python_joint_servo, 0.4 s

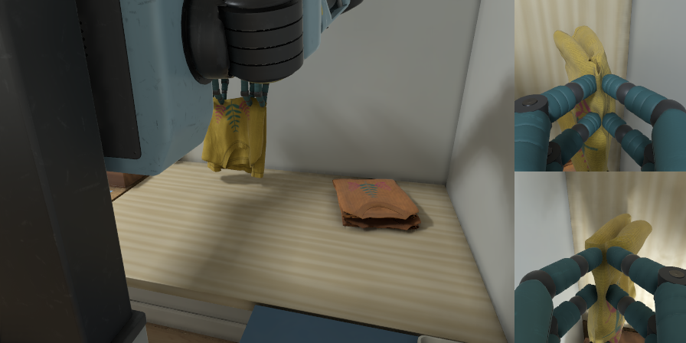R joints 107 17 -111 72 -80 72 55, 599 -75 259, 23 0 -97, -97 3 -23, 1, tips 18 -5 132, 19 12 131, -19 11 131, -19 -8 132. L joints 95 14 -92 67 -96 82 52, 602 46 259, 23 -1 -97, 97 -3 23, 0, tips 19 8 131, 19 -9 132, -19 -6 132, -19 9 132. Torso joints 760. Base. Camera -385 -361 465, 89 26 -38, 27 -96 -2
right.servo_j([1.862, 0.290, -1.935, 1.250, -1.405, 1.263, 0.952])
right.gripper.move(0.001)
right.move_thumb(0.018, -0.005, 0.132)
right.move_index(0.019, 0.012, 0.131)
right.move_middle(-0.019, 0.011, 0.131)
right.move_ring(-0.019, -0.008, 0.132)
left.servo_j([1.650, 0.240, -1.606, 1.167, -1.680, 1.438, 0.909])
left.gripper.move(0.000)
left.move_thumb(0.019, 0.008, 0.131)
left.move_index(0.019, -0.009, 0.132)
left.move_middle(-0.019, -0.006, 0.132)
left.move_ring(-0.019, 0.009, 0.132)
torso.move(0.760)
base.move(0.000, 0.000, 0.000)

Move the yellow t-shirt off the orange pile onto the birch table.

right.servo_j([1.819, 0.252, -1.941, 1.159, -1.418, 1.236, 0.908])
right.gripper.move(0.000)
right.move_thumb(0.018, 0.026, 0.109)
right.move_index(0.019, -0.032, 0.097)
right.move_middle(-0.019, -0.032, 0.097)
right.move_ring(-0.019, 0.034, 0.095)
left.servo_j([1.624, 0.192, -1.618, 1.061, -1.696, 1.402, 0.856])
left.move_thumb(0.018, -0.023, 0.110)
left.move_index(0.019, 0.035, 0.095)
left.move_middle(-0.019, 0.037, 0.094)
left.move_ring(-0.019, -0.033, 0.096)
